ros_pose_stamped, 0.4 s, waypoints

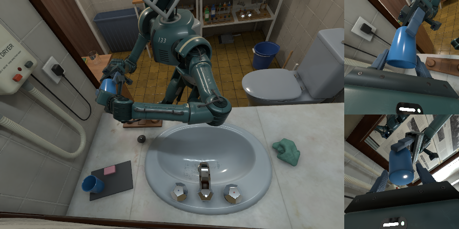R 447 163 341, 42 88 23, -86 31 41, 75. L 465 201 329, 18 -91 -38, -59 21 -78, 67. Base. Camera 399 752 787, -19 -55 -81, -85 50 -15
right_pose: {position: {x: 0.4471, y: 0.1634, z: 0.3406}, orientation: {x: -0.209, y: 0.586, z: 0.549, w: 0.558}}
right_gripper: {position: 0.0752}
left_pose: {position: {x: 0.4654, y: 0.2007, z: 0.3291}, orientation: {x: 0.312, y: -0.771, z: 0.546, w: 0.104}}
left_gripper: {position: 0.0669}
base: {forward: 0.0000, left: 0.0000, turn_left: 0.000}

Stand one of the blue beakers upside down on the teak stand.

right_pose: {position: {x: 0.4470, y: 0.1633, z: 0.3407}, orientation: {x: -0.209, y: 0.586, z: 0.549, w: 0.558}}
right_gripper: {position: 0.0692}
left_pose: {position: {x: 0.4654, y: 0.2007, z: 0.3293}, orientation: {x: 0.312, y: -0.770, z: 0.546, w: 0.104}}
left_gripper: {position: 0.0648}
base: {forward: -0.0001, left: 0.0002, turn_left: 0.000}
